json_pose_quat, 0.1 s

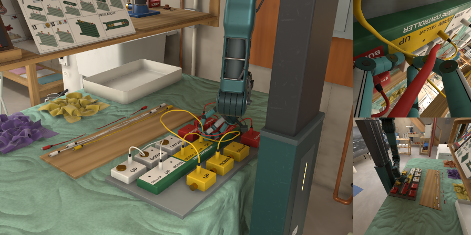R 230 -75 874, 43 64 -63, 29 56 77, 13, tips 0 -23 152, 9 5 150, -9 5 149. Base. Camera -465 1075 1549, 53 -74 -42, -81 -59 2
{"arm": {"position": [0.230, -0.075, 0.874], "rotation": [0.139, 0.233, 0.873, 0.405], "gripper": 0.013, "thumb": [0.000, -0.023, 0.152], "index": [0.009, 0.005, 0.150], "middle": [-0.009, 0.005, 0.149]}, "base": [0.000, 0.000, 0.000]}

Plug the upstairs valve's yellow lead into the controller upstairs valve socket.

{"arm": {"position": [0.231, -0.073, 0.868], "rotation": [0.139, 0.234, 0.874, 0.403], "gripper": 0.000, "thumb": [0.000, -0.024, 0.152], "index": [-0.003, -0.001, 0.143], "middle": [0.004, -0.001, 0.142]}}
